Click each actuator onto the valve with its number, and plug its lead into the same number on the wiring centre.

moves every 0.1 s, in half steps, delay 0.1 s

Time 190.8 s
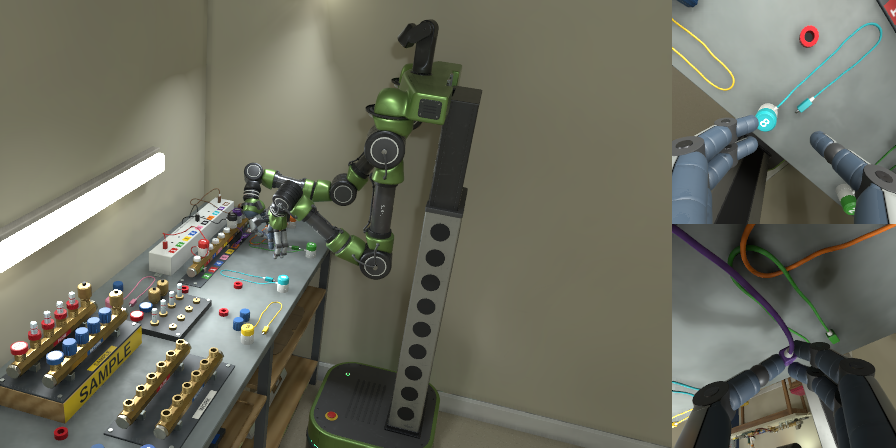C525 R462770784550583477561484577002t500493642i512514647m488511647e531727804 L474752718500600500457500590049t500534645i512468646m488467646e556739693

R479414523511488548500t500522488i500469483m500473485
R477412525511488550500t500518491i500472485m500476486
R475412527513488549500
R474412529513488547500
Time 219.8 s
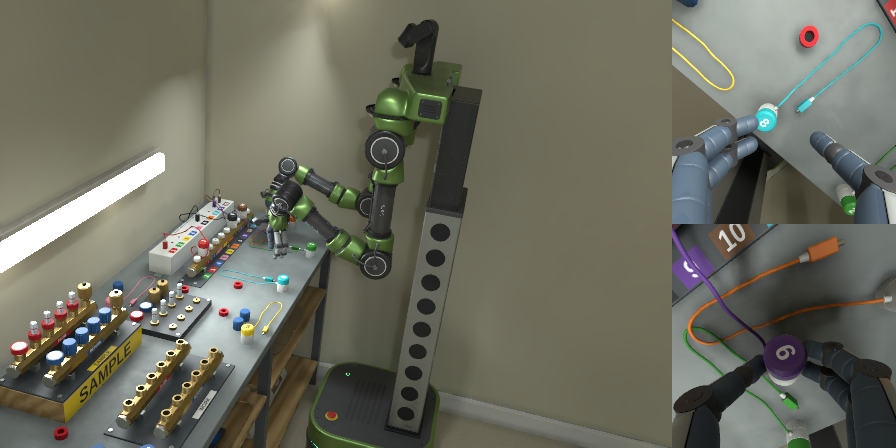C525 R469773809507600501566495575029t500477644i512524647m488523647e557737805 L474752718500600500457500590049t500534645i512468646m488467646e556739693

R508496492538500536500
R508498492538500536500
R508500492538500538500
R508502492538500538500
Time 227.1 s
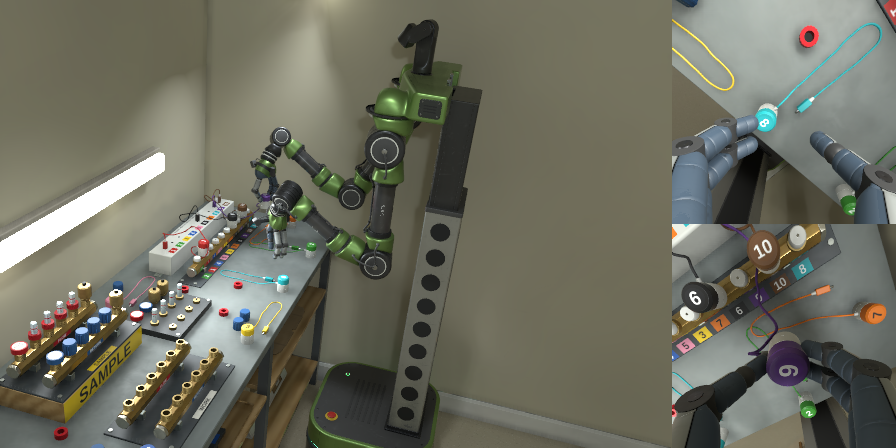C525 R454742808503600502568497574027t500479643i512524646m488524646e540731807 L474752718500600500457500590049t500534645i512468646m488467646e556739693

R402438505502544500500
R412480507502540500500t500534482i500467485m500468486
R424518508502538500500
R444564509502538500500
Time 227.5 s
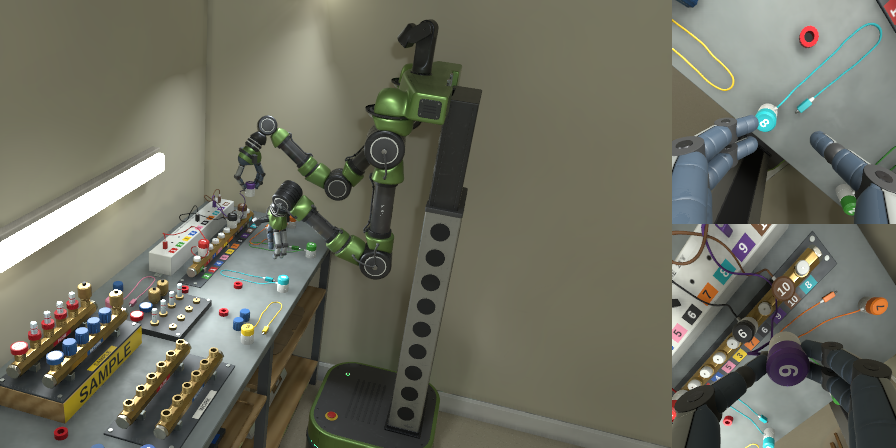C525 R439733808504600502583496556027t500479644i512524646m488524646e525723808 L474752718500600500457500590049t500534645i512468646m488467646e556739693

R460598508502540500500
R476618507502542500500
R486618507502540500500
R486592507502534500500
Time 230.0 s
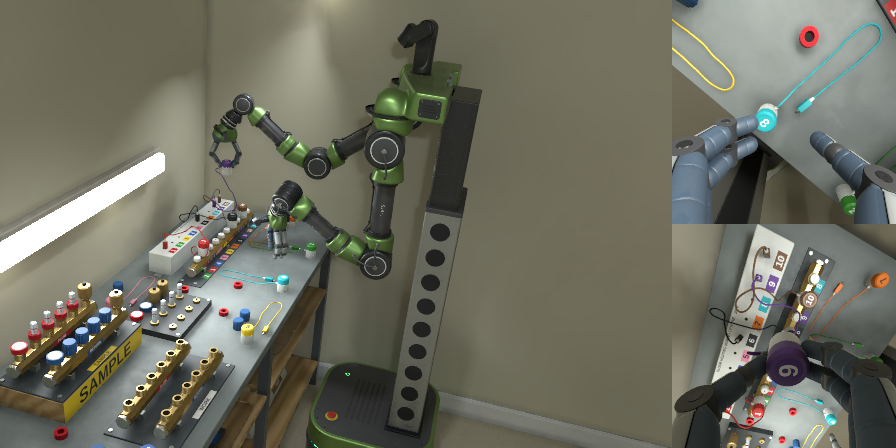C525 R417715810507600501597493523027t500479644i512524646m488523646e504704807 L474752718500600500457500590049t500534645i512468646m488467646e556739693

R480636507
R506648508t500533483i500466484m500468485
R534644506
R556632503
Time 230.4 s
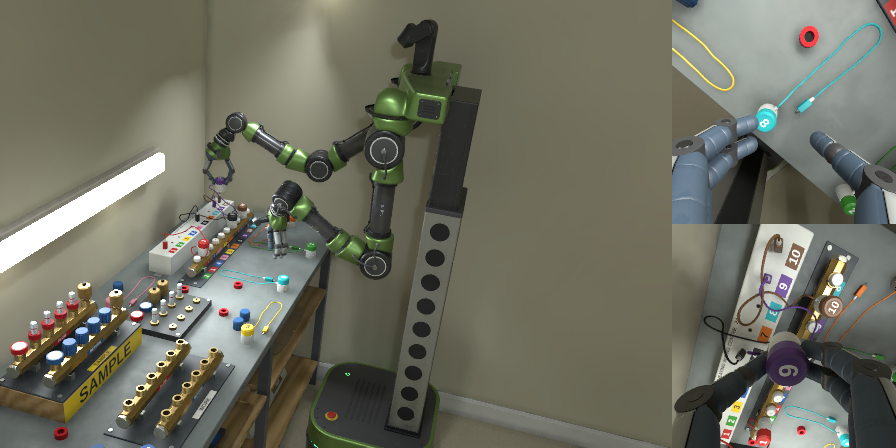C525 R413735811507600501597493523027t500479644i512524646m488523646e506706807 L474752718500600500457500590049t500534645i512468646m488467646e556739693

R578604500
R590578497
R582560496
R562550495
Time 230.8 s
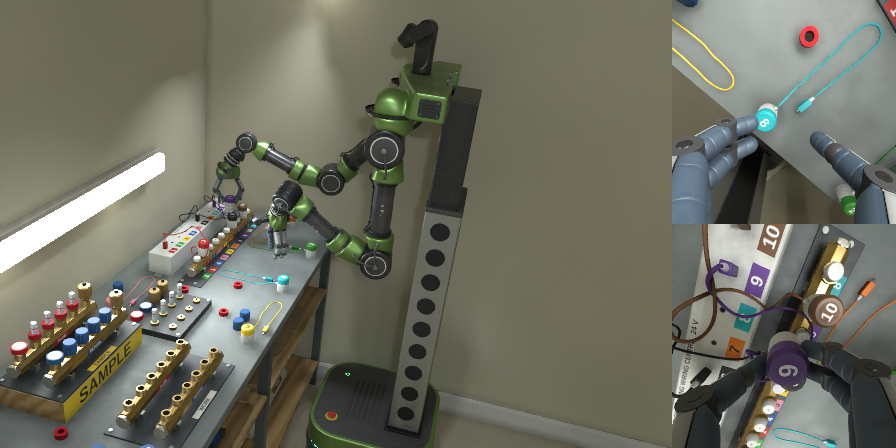C525 R424751811506600501597494523027t500479644i512524646m488523646e518718806 L474752718500600500457500590049t500534645i512468646m488467646e556739693

R538536496
hold
hold
hold
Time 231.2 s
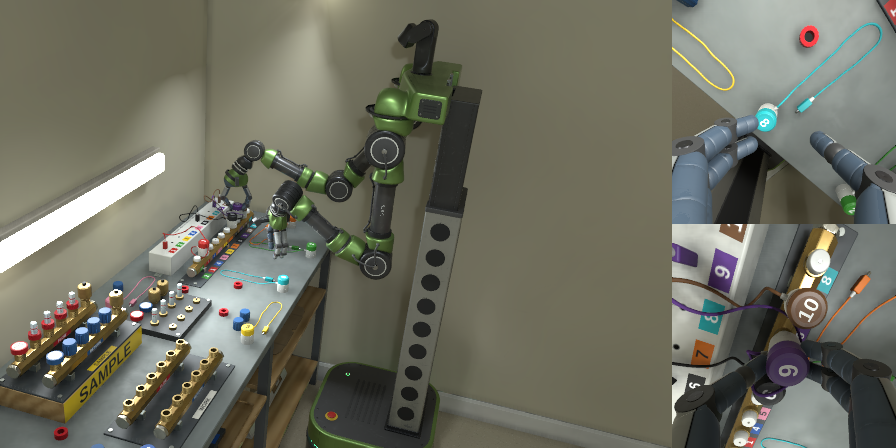C525 R430757810506600501597494523027t500479644i512524646m488523646e526724805 L474752718500600500457500590049t500534645i512468646m488467646e556739693

hold
hold
R502512498502500502500
R504524498504500504500
R504536496
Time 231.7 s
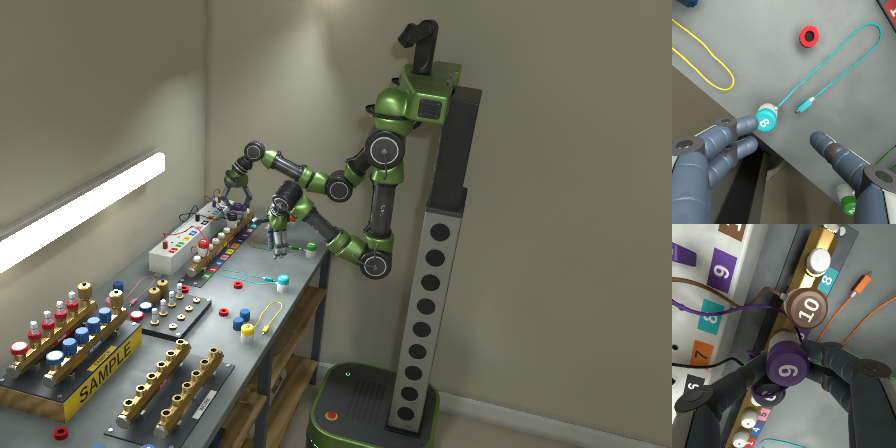C525 R430758810506600501597494523027t500479644i512524646m488523646e527724805 L474752718500600500457500590049t500534645i512468646m488467646e556739693

R504542498
R502546498
R502546500t500536480i500468486m500470487
R504540498
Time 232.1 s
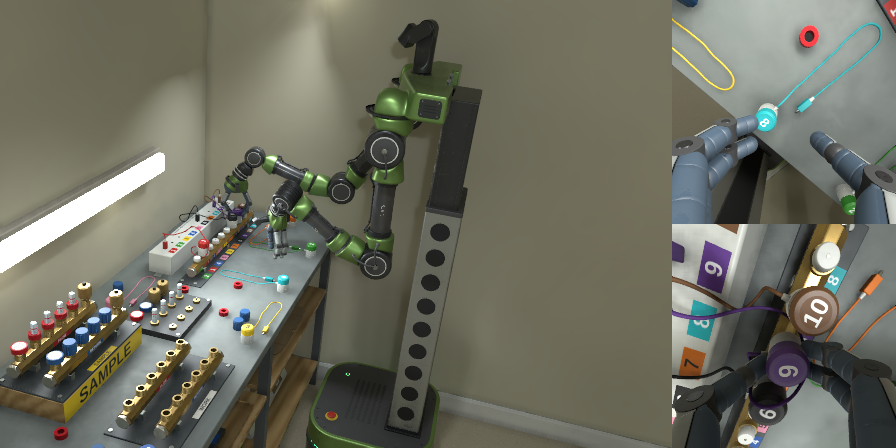C525 R430763810504600503597495523027t500479643i512524646m488523645e529725805 L474752718500600500457500590049t500534645i512468646m488467646e556739693

R504540500
hold
R506536498
R506524498
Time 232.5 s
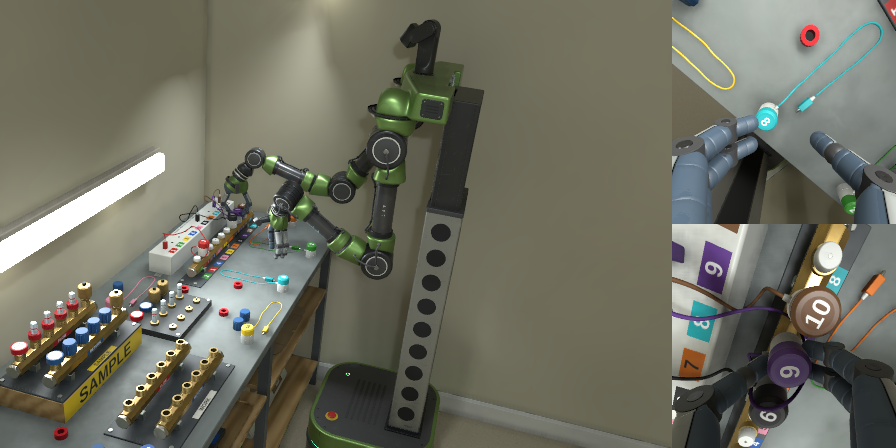C525 R429763810503600503597496523027t500480643i512525646m488524645e528725805 L475752717500600500457500590049t500534645i512468646m488467646e556739693

R506512498
R506502498
R506494498
R506492498
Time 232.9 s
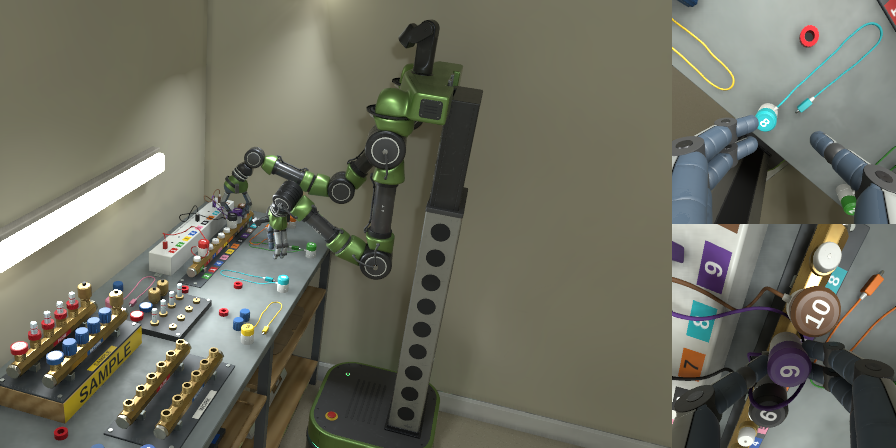C525 R430763810505600503597495523027t500480643i512525646m488524645e528725805 L474752718500600500457500590049t500534645i512468646m488467646e556739693

hold
hold
hold
R504496498t500534481i500468487
R502498498500500500500t500525489i500476492m500478493
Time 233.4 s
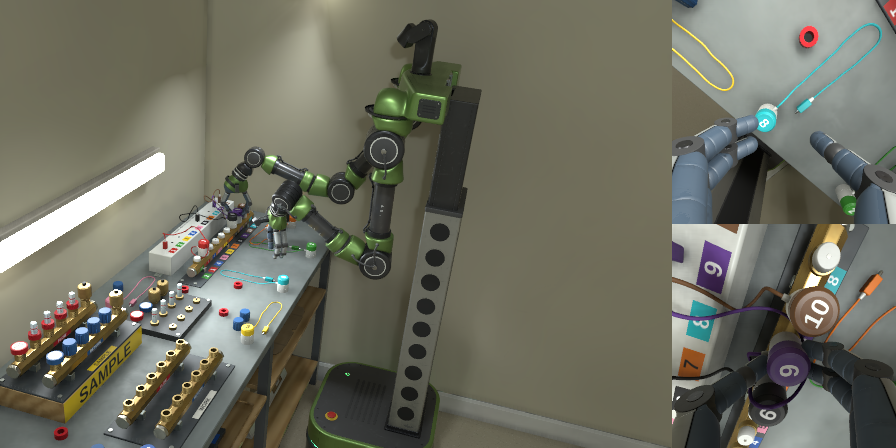C525 R430763810505600503597495523027t500480643i512524646m488524645e529725805 L474752718500600500457500590049t500534645i512468646m488467646e556739693

Rt500505498i500493498m500494498
Rt500490502i500506500m500506501
R502500498t500488502i500507500m500508501
Rt500487502i500508500m500508501
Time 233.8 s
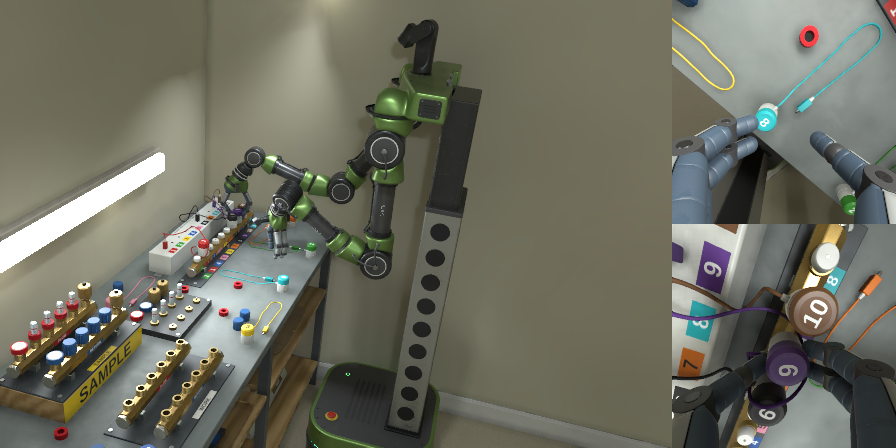C525 R430763810505600503597495523034t500475644i512526646m488526646e528725805 L474752718500600500457500590049t500534645i512468646m488467646e556739693

R500500500t500493501
Rt500498500i500502500m500501500
Rt500501500
Ri500499501
R502494500 L504500504
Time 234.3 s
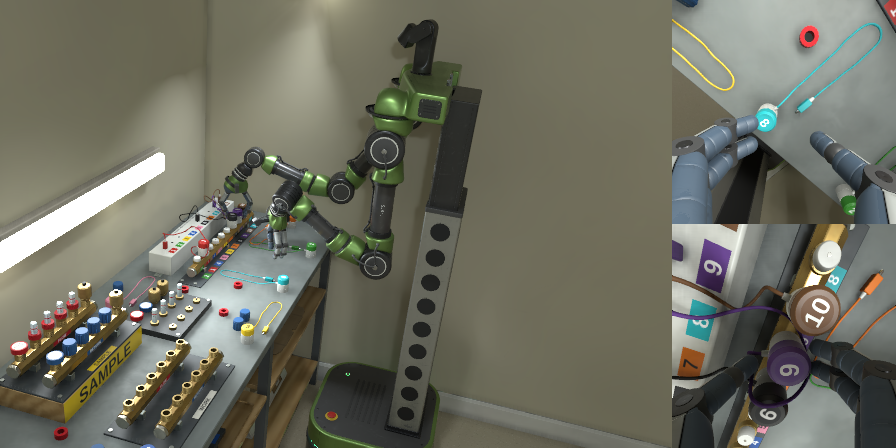C525 R430763810505600503597495523048t500466645i512532646m488532647e528725805 L474752718500600500457500590049t500534645i512468646m488467646e556739693

R502474500 L513504523500502500500
R502450500 L527510549500506500500
R502426500 L544518582500510500500
R504414502t500499500i500501500m500501500 L556522607500514502500
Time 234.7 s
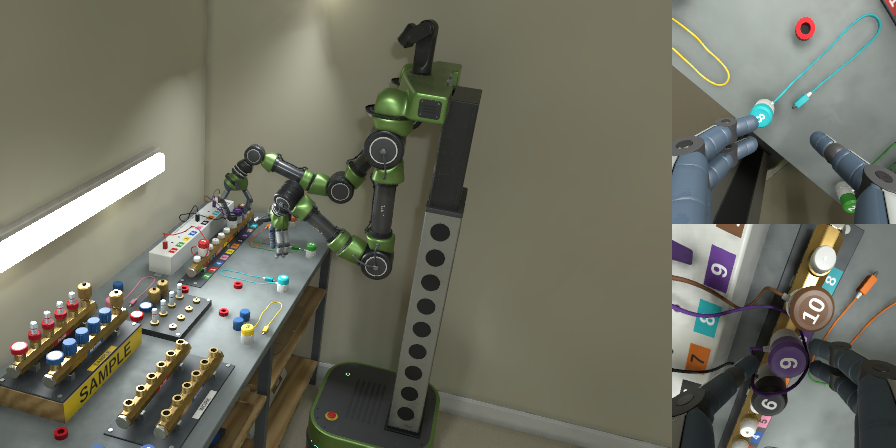C525 R430759810505600503597495523047t500467645i512532647m488532647e528725805 L476753722501600500458500591049t500534645i512468646m488467646e557739692

R508410502500496500500 L565526625500514502500
R516414503500490500500 L569528631500516502500
R536434508498486502500 L571528634500516500500
R563456515498480502500 L571530634502516500500
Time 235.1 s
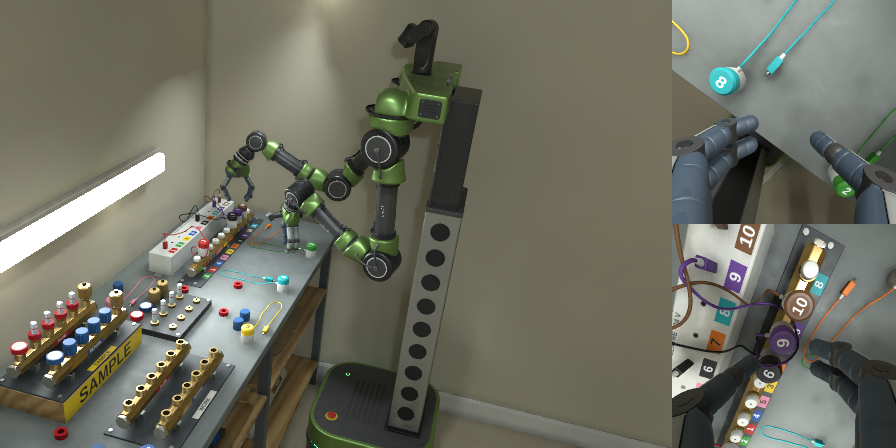C525 R431746811504600503597495525049t500466645i512532647m488532647e525723805 L485757740500600499465501594049t500534645i512468646m488467646e560739689

R595486521498476502500 L571530634502516500500
R618508528498472502500 L571528634502516500500
R632528529496470502500 L569528635502516500500
R638538531496468502500 L567526631502516500500
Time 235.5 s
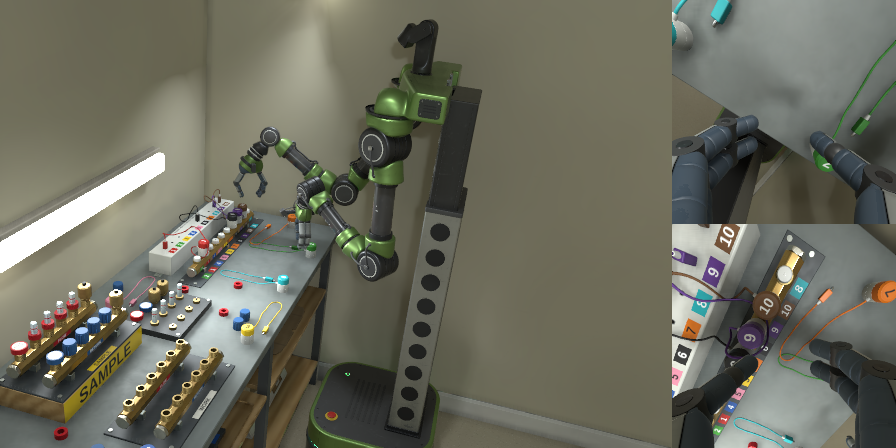C525 R444743814502600503593497537049t500466645i512532647m488533647e532727807 L495762761500600499473501596049t500534645i512468646m488467646e557739687

R638540531496468502500 L558524613502514500500
R634538529498470502500 L547518588502510500500
R615530524498474502500 L531512556502506500500
R593522519498478500500
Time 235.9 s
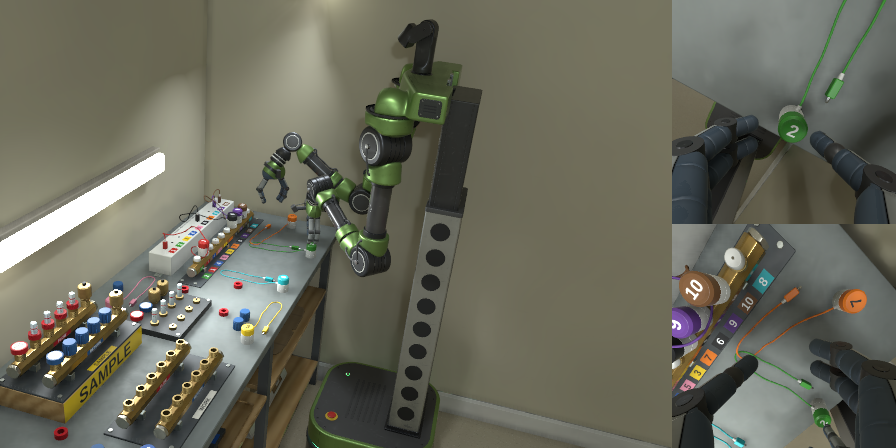C525 R465749819500600501585500552049t500466645i512532647m488533647e550735807 L504765778500600499480501598049t500534645i512468646m488467646e551739692

R559512511
hold
hold
hold
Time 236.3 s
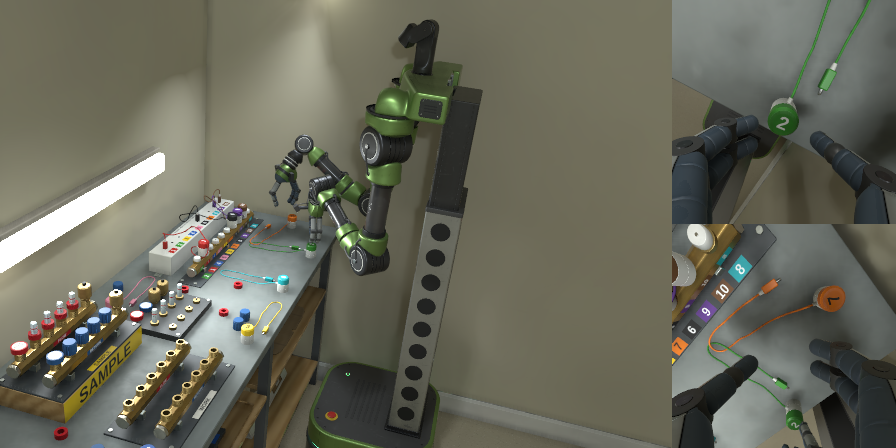C525 R474752821500600500581500559049t500466645i512532647m488533647e560737806 L505766780500600500481500598049t500534645i512468646m488467646e550739694

R502498500500500500500
hold
L502502498
L502516498
L500532496
